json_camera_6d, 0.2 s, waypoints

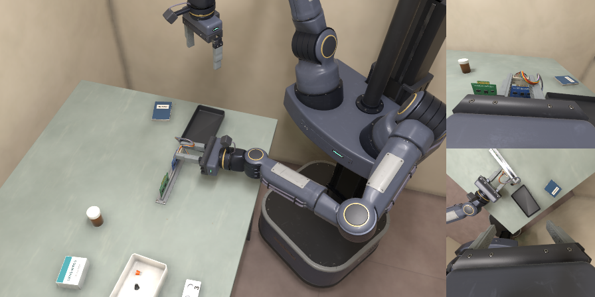R -53 -257 1110, 0 63 78, -62 -61 50, 110. L -121 6 1224, -96 -16 24, 28 -74 61, 33. Camera 1050, 0 -63 -78
{"right": {"position": [-0.053, -0.257, 1.110], "rotation": [-0.786, 0.480, -0.391, -0.619, -0.610, 0.496], "gripper": 0.110}, "left": {"position": [-0.121, 0.006, 1.224], "rotation": [-0.076, -0.650, -0.756, 0.276, -0.742, 0.611], "gripper": 0.033}}

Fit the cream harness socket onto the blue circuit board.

{"right": {"position": [-0.053, -0.257, 1.110], "rotation": [-0.786, 0.479, -0.392, -0.619, -0.610, 0.495], "gripper": 0.110}, "left": {"position": [-0.137, -0.002, 1.236], "rotation": [-0.037, -0.642, -0.766, 0.274, -0.744, 0.610], "gripper": 0.024}}
